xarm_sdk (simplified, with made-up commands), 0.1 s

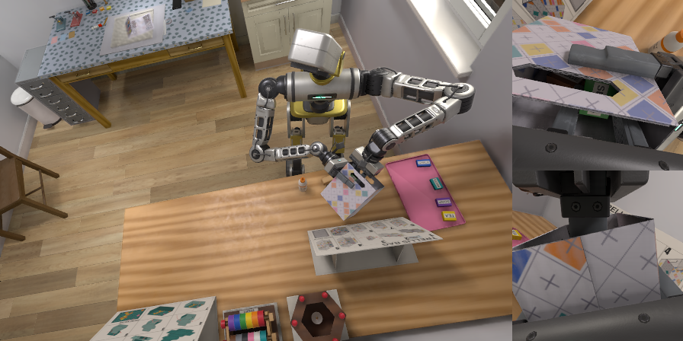R 461 123 157, 75 66 6, 46 -58 67, 80. L 442 111 154, 30 -39 -87, -79 -61 0, 34. Base. Camera 894 -71 1178, -42 -17 -89, -7 98 -16
right.set_servo_cartesian([461.3, 123.1, 157.4, 84.7, -47.8, 135.3])
right.set_gripper_position(619)
left.set_servo_cartesian([442.1, 110.8, 154.3, -179.9, -29.6, -52.3])
left.set_gripper_position(266)
base.move(0.0, 0.0, 0.0)

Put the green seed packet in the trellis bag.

right.set_servo_cartesian([461.2, 123.1, 157.6, 84.6, -47.7, 135.4])
right.set_gripper_position(604)
left.set_servo_cartesian([441.5, 111.1, 155.2, -179.8, -29.7, -52.3])
left.set_gripper_position(256)
base.move(-0.2, 0.0, 0.0)
